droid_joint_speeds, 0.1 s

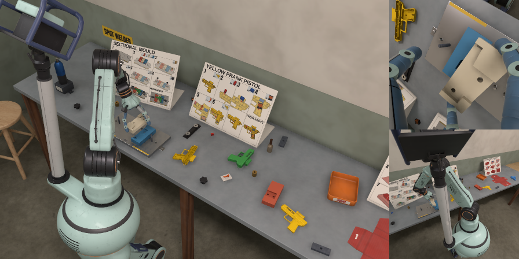R joints -37 29 104 -31 62 -31, 371 178 110, -1 -47 -88, 3 88 -47, 126, tips 0 -62 149, 67 33 148, -69 33 148. Torso joints 254. Base. Camera -671 -901 1444, 59 43 -68, 58 -81 0

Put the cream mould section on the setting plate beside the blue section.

[-0.01, 0.03, 0.00, 0.00, 0.01, -0.04, 0.22, 0.000, 0.000, 0.000, 0.000, 0.000, 0.000, 0.000, 0.000, 0.000, 0.000, 0.000, 0.000, 0.00]
